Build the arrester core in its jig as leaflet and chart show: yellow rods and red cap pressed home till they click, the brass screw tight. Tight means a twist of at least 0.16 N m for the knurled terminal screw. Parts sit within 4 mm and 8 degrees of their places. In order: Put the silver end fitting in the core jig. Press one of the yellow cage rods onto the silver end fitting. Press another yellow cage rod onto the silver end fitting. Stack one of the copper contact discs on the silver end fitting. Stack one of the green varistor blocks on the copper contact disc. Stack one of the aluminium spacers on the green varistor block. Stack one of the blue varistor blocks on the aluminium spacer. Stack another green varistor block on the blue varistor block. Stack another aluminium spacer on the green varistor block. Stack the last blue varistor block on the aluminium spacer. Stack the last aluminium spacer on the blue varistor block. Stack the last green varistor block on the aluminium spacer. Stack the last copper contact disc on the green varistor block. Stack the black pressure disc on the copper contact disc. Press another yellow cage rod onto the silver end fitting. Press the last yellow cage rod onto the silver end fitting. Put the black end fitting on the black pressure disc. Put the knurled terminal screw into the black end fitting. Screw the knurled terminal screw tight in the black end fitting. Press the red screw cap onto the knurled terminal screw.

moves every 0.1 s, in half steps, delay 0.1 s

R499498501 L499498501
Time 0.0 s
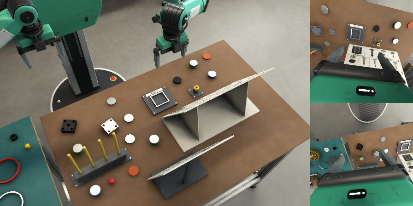C556 R402686425500600500587500549110e329673385 L516706442500600500587500549110e548690521

B500500505
B500500518
B500500536
B500500551
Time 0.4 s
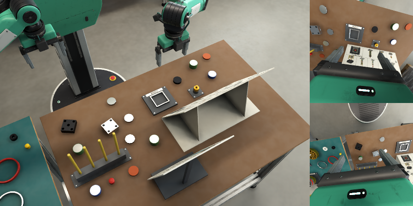C556 R405686425500600500585500552110e333673384 L518706446500600501586500552110e548690524

B500500562
B500500568
B500500567
B500500561
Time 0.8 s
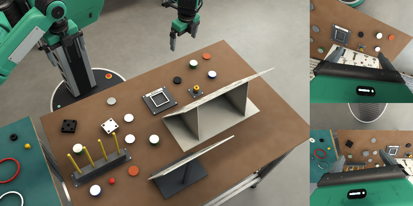C556 R425686430500600500575500566110e358673377 L532706471499600500575500566110e547690551

B500500550
B500500535
B500500517
hold
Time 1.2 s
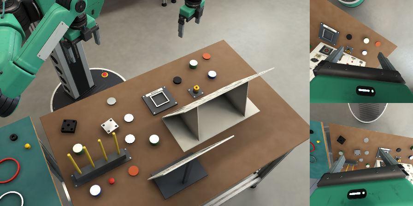C556 R437686435500600500566500575110e381673374 L538706490499600500566500575110e542690574

hold
hold
hold
R501504480500502500495e472494496 L483506485e502494487
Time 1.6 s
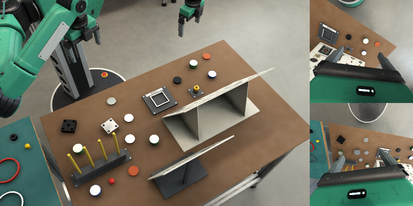C556 R437686435500600500566500576110e382673374 L538706490499600500566500575110e542690575

R501510452500506500484e444486490 L464516465500502500495e505482476
R501516419500510500500e415476489 L441528437500504500500e507464458
R503520395500512500487e403470493 L426536419500504500495e506448439
R505524380500514500500e400460498 L416542411500504500500e502448424
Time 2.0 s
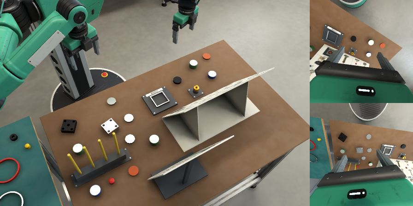C556 R438689423500600500569500572084e372669372 L530711481499600500567500574102e543686570

R507526373499516499487e415470503 L414546408499504499497e496478408
R507526370499516499500e439494502 L411546405497506500500e489510392
R507526370499516499488e460514502 L409548404499506501496e481526386
R510528370499516499500e476518501 L412548404499504501500e474526387
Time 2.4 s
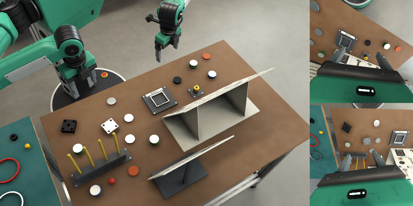C556 R439695396500600500577500564058e354664372 L512720462500600500570500572095e542681552

R510528370499516499487e486516500 L411548405499504501497e467524386
R508526371499516499500 L411546405497504500500e459526390
R507524376497516500491 L412546407499506499496e451526390
R508522388497514500500 L412548407e444526394
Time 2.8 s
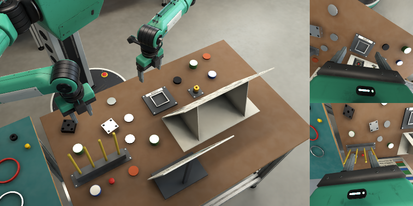C556 R440700369500600501584499555035e350667373 L493731442500600501572500570088e535685528

R507522408497510500500 L414546408499504501497e438524399
R507522438497508500500 L412546407499506501500e429524402
R505524468 L412546407497506500497e421526404
R503524489499502499500 L412546407e412522407
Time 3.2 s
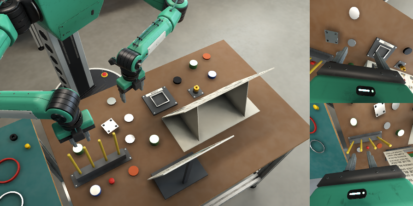C556 R441706351500600500587500548034e352669372 L474741422500600501574500567082e522690506

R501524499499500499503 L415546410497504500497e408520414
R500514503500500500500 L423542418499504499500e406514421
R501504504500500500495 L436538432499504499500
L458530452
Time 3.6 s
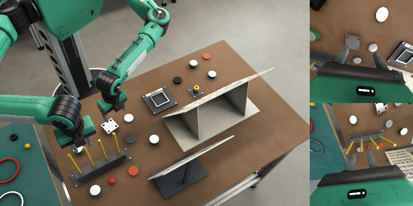C556 R441710350500600500588500548037e352671372 L457751404500600501576499565079e503694488

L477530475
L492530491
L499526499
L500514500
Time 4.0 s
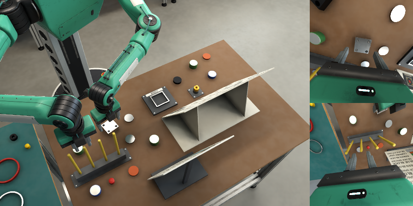C556 R441710350500600500588500548032e352671372 L452757398500600500577499564079e493697483

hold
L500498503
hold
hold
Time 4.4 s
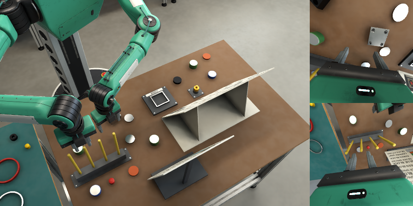C556 R441710350500600500588500548032e352671372 L452759398500600500577500564079e493698483

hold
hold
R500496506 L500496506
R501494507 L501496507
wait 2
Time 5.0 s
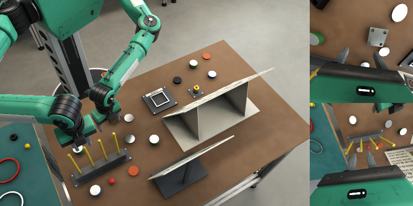C556 R441710351500600500588500548032e352671372 L453759399500600500576500564079e493698483

hold
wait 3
L499500523
L500504544499498501500
L501508559499496501500
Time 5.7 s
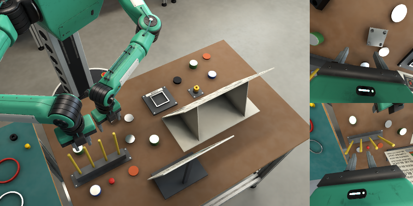C556 R441710350500600500588500548032e352671372 L452759400500600500576500564079e495698484

L501510562500494500500
L500516555
L499524540501498501500e519512520
L498528521501498501500
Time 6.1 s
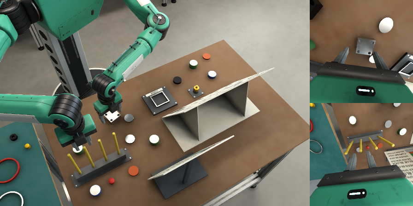C556 R441710351500600500588500548032e352671372 L453761412500600499574500567079e503702491

L500526508
L500516503
L500506503
hold
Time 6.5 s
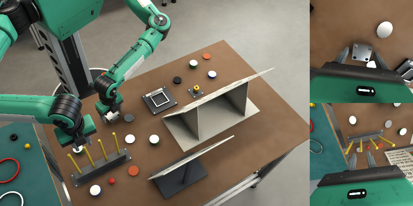C556 R441710350500600500588500548032e352671372 L453767414500600500574500567079e504704492

hold
L500498503500500500460
L500498503500500500460
L500498503500500500468
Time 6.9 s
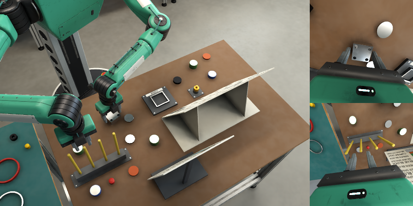C556 R441710351500600500588500548032e352671372 L453767414500600500574500567058e504704492

hold
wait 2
L501476501
L507456504
L531444512497504500500
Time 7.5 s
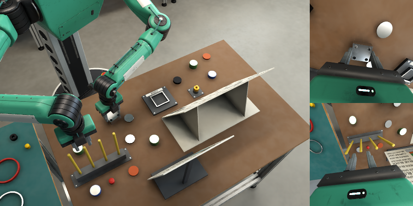C556 R441710351500600500588500548032e352671372 L453766414500600501574500567056e504704492

L560446523500508500500
L591464532500510500500
L609484537500512500500e559482557
L618494540500514500500e558486561
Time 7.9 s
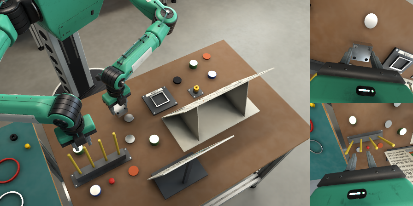C556 R441710351500600500588500548032e352671372 L464756418500600500577500564056e513699498

L619494542500514500500e553486562
L619494542500512500500e548490562
L616494542500512500500e543488564
L602496538500512500500
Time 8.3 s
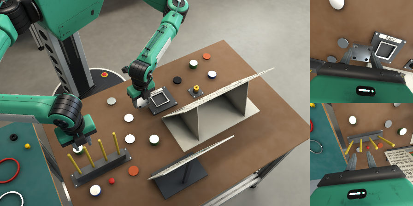C556 R441710351500600500588500548032e352671372 L489756425499600500583501556056e525696512

L584498531500510497500
L555504520500506497500
L531512512500504500500
L513518507500502500500
